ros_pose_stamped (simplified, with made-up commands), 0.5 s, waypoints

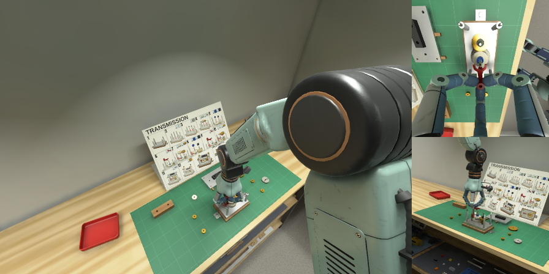R 402 82 94, 1 0 -100, -100 2 -1, 8, tips 0 -12 132, 11 6 132, -9 6 132. Base. Camera 57 201 724, 75 -8 -66, -11 -99 0
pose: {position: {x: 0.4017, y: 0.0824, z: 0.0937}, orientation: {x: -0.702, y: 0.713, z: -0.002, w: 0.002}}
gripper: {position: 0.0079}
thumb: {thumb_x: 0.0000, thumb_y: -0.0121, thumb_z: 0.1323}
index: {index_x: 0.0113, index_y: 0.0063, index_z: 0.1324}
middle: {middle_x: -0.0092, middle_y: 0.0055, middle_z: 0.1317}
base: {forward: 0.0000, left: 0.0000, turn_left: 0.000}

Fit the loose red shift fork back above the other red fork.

pose: {position: {x: 0.4019, y: 0.0841, z: 0.0869}, orientation: {x: -0.675, y: 0.738, z: -0.002, w: 0.002}}
gripper: {position: 0.0000}
thumb: {thumb_x: 0.0000, thumb_y: -0.0061, thumb_z: 0.1283}
index: {index_x: 0.0033, index_y: -0.0007, index_z: 0.1254}
middle: {middle_x: -0.0032, middle_y: 0.0025, middle_z: 0.1276}
base: {forward: 0.0005, left: 0.0001, turn_left: 0.000}
